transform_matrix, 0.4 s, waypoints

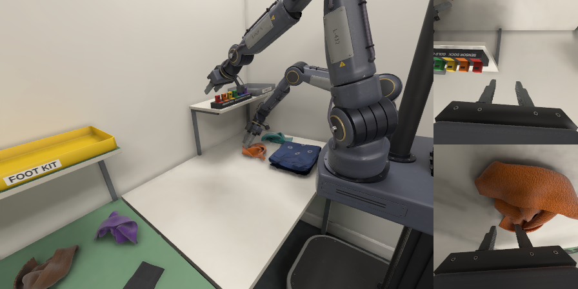R 660 -148 53, 22 54 -81, -92 39 1, 41. L 619 153 430, 81 -10 -57, 13 99 0, 43. Base. Camera -5 784 563, 65 -65 -41, -73 -67 -9
right matrix: -0.322 -0.920 0.222 0.660 -0.747 0.391 0.538 -0.148 -0.582 0.008 -0.813 0.053; gripper: 0.041
left matrix: -0.569 0.127 0.812 0.619 0.073 0.992 -0.104 0.153 -0.819 0.000 -0.574 0.430; gripper: 0.043
base: 0.000 0.000 0.000

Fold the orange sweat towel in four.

right matrix: -0.323 -0.919 0.225 0.670 -0.746 0.393 0.538 -0.133 -0.583 0.006 -0.812 0.024
